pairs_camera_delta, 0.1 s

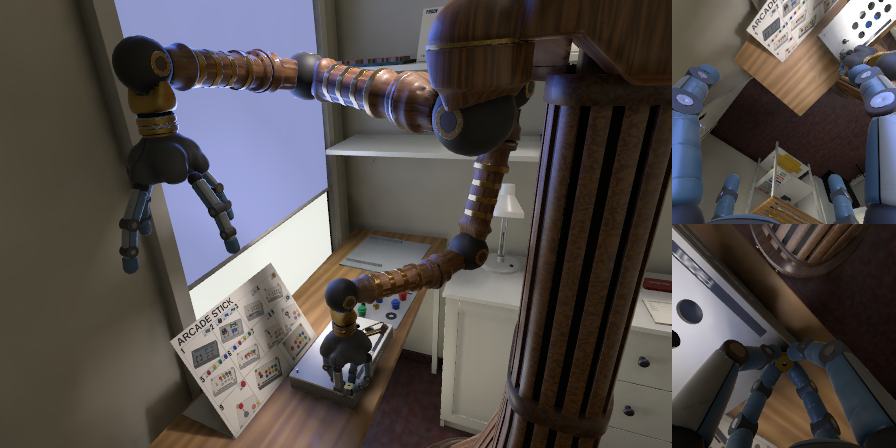R 34 429 1042, 7 92 39, -40 38 -83, 19, tips 0 -18 179, 20 0 179, 1 20 179, -19 0 179. L -270 20 699, 7 92 39, 47 -38 80, 195, tips 0 110 179, 110 0 179, 0 -110 179, -110 0 179. Base. Camera 1722, -7 -92 -39

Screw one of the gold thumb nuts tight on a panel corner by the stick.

R: position x=-1 y=-1 z=-1 rotation rx=+1.8 ry=+22.3 rz=+9.5 grip=-15 thumb thumb_x=+0 thumb_y=+8 thumb_z=-4 index index_x=-12 index_y=+0 index_z=-6 middle middle_x=+0 middle_y=-13 middle_z=-6 ring ring_x=+11 ring_y=+0 ring_z=-6 | L: rotation rx=+0.0 ry=+0.0 rz=+0.1 | base forward=+0 left=+0 turn_left=+0.0
